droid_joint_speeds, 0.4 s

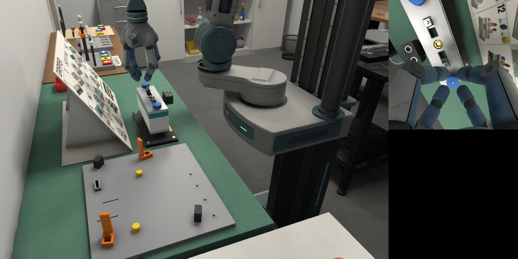R joints 44 -35 -18 133 0 65 57, 408 -152 1014, 1 0 -100, 41 -91 0, 24, tips 0 -22 157, 21 0 157, 0 21 157, -22 0 157. Torso joints 591. Base. Camera 576 738 1359, -30 -79 -53, -93 36 -1

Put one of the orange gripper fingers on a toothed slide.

[-0.52, -0.10, 0.10, -0.28, -0.02, 0.18, 0.26, 0.83, 0.000, -0.003, 0.000, 0.000, 0.000, 0.000, 0.000, 0.000, 0.000, -0.003, 0.000, 0.002, 0.000, 0.000, 0.000, 0.000]
